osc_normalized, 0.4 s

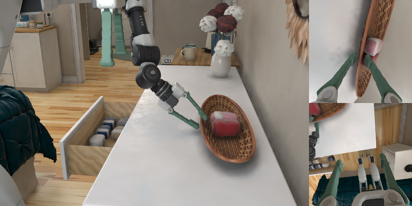R 431 39 1169, 0 0 -100, 0 -100 0, 124. L 656 352 870, 75 4 -66, 66 2 75, 27. Camera 641 -743 1331, -13 93 -34, 99 13 -1

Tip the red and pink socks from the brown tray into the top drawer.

[0.000, 0.000, 0.000, 0.000, 0.000, 0.000, -1.00, 0.077, 0.005, -0.066, 0.000, 0.000, 0.000, 0.56]
